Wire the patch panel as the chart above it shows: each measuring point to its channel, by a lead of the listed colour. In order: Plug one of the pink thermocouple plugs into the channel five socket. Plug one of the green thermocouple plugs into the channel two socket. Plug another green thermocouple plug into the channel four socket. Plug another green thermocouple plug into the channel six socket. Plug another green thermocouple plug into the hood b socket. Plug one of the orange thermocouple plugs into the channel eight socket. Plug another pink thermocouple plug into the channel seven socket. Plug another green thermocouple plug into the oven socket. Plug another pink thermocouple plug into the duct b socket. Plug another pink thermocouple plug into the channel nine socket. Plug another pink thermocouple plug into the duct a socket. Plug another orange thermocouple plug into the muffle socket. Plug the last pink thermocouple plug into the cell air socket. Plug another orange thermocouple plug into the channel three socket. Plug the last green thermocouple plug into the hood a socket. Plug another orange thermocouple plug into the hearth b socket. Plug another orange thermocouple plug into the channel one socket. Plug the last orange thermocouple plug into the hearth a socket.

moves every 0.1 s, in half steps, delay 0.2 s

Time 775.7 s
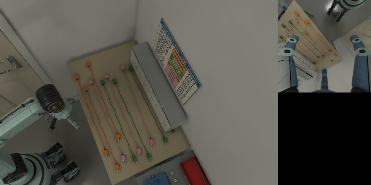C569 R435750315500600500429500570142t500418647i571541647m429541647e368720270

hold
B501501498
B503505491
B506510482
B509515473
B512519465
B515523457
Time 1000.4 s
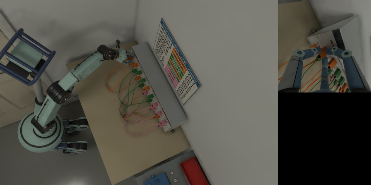C569 R511827440561573531573462443020t500481645i511506643m481512646e412788358

R520508509506510498500t500520489i488493491m526481482
R522506509t500522487i491495493m528478478
R522508511t500525485i491495493m531476475
Rt500524486i491495494m532478475
R516508507
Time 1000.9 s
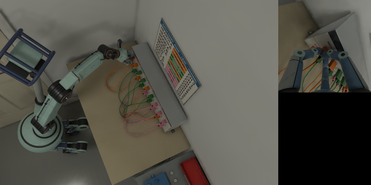C569 R514828441564571529568464436011t500483644i498499634m483513645e413789360

hold
hold
R508506504t500519490i494497496m525483483
R502504502t500507497i498499499m509494496
R500502500t500499500i501500500m499500500
R496500496t500497500i503501500m497501500
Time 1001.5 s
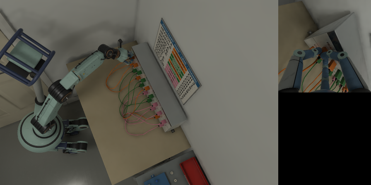C569 R514828441565571529568464436012t500483644i497498634m483513645e413790361

R488500492t500495500i504503501m496502500
R478496489t500492501i516510508m494501500
R465478479t500491501i519512510
R459458467500500502500t500496502i519511510m497499501
R456438451t500499501i513507506
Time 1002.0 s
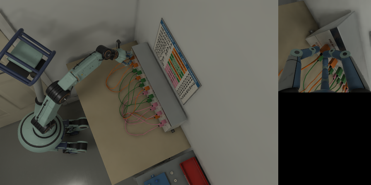C569 R510827439565570529568464436023t500475645i506504638m478515646e411787358

R458428441i508504503
R458430433500502502500
R458436425
R459444417500500502500i501501501
R459454413
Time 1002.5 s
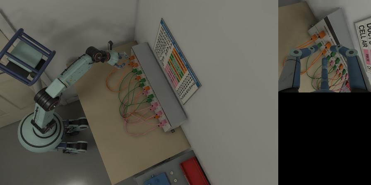C569 R498810424565571529568465435039t500472647i523513646m476514647e400780345

R461472417i501501500
R466490427
R474502443
R483506463
R491506482
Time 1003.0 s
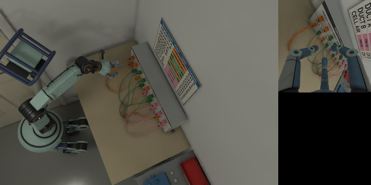C569 R488802403564571530568465436040t500472647i524514646m476514647e386776328

hold
hold
hold
hold
hold
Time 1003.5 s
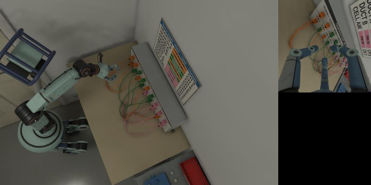C569 R486803399564571529568465436040t500472647i524514646m476514647e382775325

hold
hold
hold
hold
hold
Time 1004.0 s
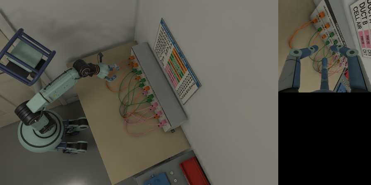C569 R486803399564571529568465436040t500472647i524514646m476514647e382775325

hold
